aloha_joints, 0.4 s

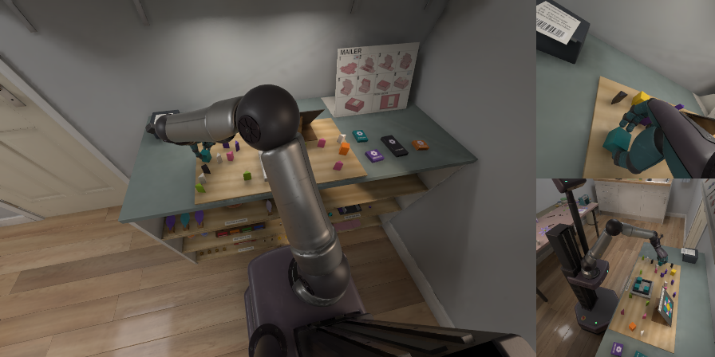R joints -25 37 20 81 -55 58 92, 575 289 877, 0 0 -100, 91 -41 0, 36, tips 15 20 124, 23 71 125, 6 71 126, -10 40 66, -22 39 59. Torso joints 542. Base. Head -12 54. Camera 14 140 1417, 57 -12 -81, -20 -98 0
[-0.439, 0.641, 0.345, 1.418, -0.953, 1.019, 1.606, 0.37, 0.015, 0.020, 0.124, 0.023, 0.071, 0.125, 0.006, 0.071, 0.126, -0.010, 0.040, 0.066, -0.022, 0.039, 0.059, 0.542, 0.000, 0.000, 0.000, -0.204, 0.949]

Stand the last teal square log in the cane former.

[-0.440, 0.642, 0.344, 1.419, -0.955, 1.017, 1.608, 0.14, 0.015, 0.026, 0.124, 0.023, 0.063, 0.125, 0.006, 0.067, 0.126, -0.010, 0.040, 0.066, -0.021, 0.039, 0.059, 0.542, 0.000, 0.000, 0.000, -0.205, 0.949]
